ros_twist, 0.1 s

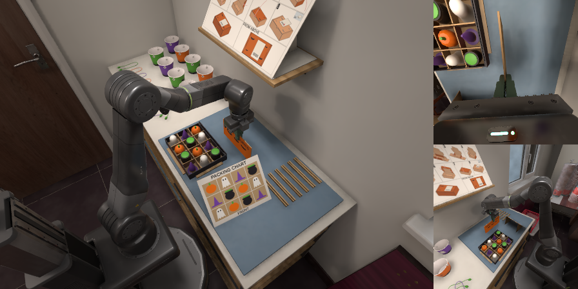R 582 65 138, 2 0 -100, 100 0 2, 2. Base. Camera 184 -447 883, 31 55 -78, 84 -54 -4

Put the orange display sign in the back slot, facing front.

twist: {linear: {x: -0.100, y: 0.196, z: 0.062}, angular: {x: -0.03, y: 0.03, z: -0.01}}
gripper: {position: 0.003}
cmd_vel: {linear: {x: 0.000, y: 0.000}, angular: {z: 0.00}}
